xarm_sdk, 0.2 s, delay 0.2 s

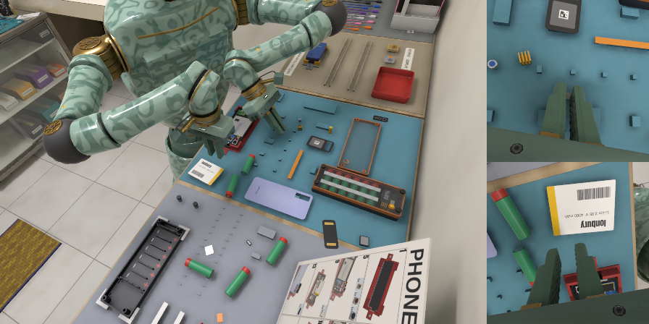R 481 -114 72, -1 1 -100, -88 -48 0, 17. L 491 95 31, 58 21 -79, 36 -93 1, 6. Base. Camera 941 -293 610, -56 31 -77, 57 81 -9
right.set_servo_cartesian([480.6, -113.7, 71.7, 179.8, 1.0, -61.5])
right.set_gripper_position(131)
left.set_servo_cartesian([490.5, 94.5, 30.5, 179.1, -38.2, 21.5])
left.set_gripper_position(49)
base.move(0.0, 0.0, 0.0)

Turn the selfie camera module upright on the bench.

right.set_servo_cartesian([480.5, -113.9, 71.7, 179.8, 1.0, -61.5])
left.set_servo_cartesian([496.0, 97.8, 29.8, 179.5, -17.0, 21.4])
left.set_gripper_position(53)
